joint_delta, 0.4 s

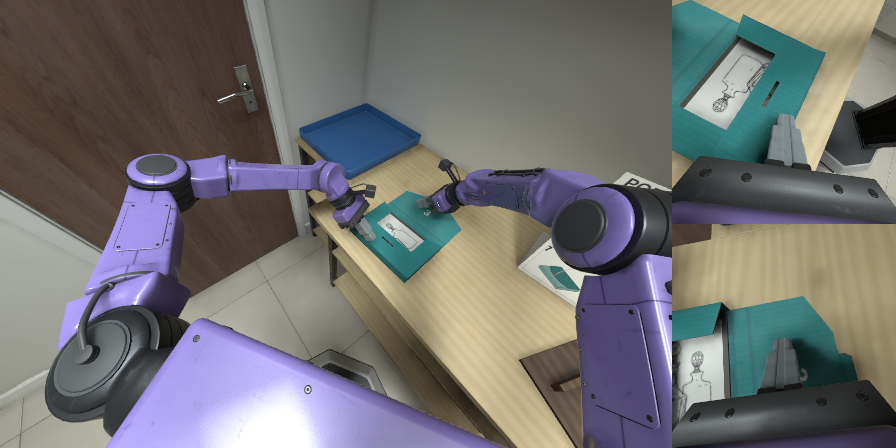R joints 116 -6 3 67 64 -43 99, 675 -73 32, 31 52 -80, 86 -51 0, 0. L joints 93 44 71 96 116 60 -88, 486 53 44, -15 -66 -74, -97 23 0, 0. Torso joints 656. Base. Camera 117 25 583, 56 20 -80, 34 -94 0

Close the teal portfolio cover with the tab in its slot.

R300559447119457294683500 L495495496494497497500501 B500500500
